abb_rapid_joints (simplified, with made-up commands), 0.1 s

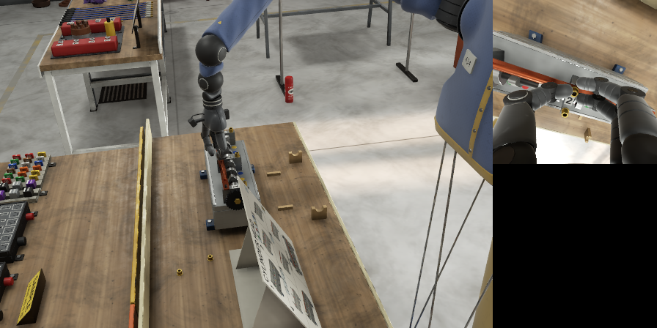R joints 108 50 -133 99 -60 7 -149, 754 -443 176, 0 0 -100, 26 -97 0, 5, tips 0 -15 159, 15 12 160, -15 13 161. Torso joints 865. Base. Camera 873 1090 1081, -12 -84 -52, -98 17 -5
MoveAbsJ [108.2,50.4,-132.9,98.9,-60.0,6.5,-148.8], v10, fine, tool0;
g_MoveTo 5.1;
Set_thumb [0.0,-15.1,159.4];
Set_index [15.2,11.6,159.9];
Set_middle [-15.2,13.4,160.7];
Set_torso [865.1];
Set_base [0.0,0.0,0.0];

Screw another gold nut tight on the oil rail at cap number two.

MoveAbsJ [107.4,50.8,-131.7,98.7,-60.8,6.2,-141.7], v50, fine, tool0;
g_MoveTo 3.6;
Set_thumb [0.0,-16.2,158.9];
Set_index [15.2,6.6,159.9];
Set_middle [-15.2,13.4,159.7];
